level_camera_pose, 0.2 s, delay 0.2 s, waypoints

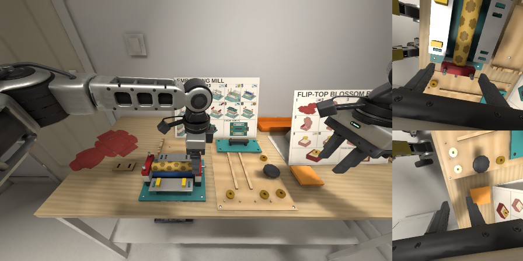R 329 249 206, 0 100 0, 0 0 100, 34. L 0 322 281, 0 100 1, 4 -1 100, 87. Base. Head 0 37. Camera 441, 0 61 80, 100 0 0
R582562301500600500500500600034 L500581320500600501504499600087 B500500500 E500500

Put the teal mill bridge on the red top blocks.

R580563304 L493576319500600501516499599087 E499500
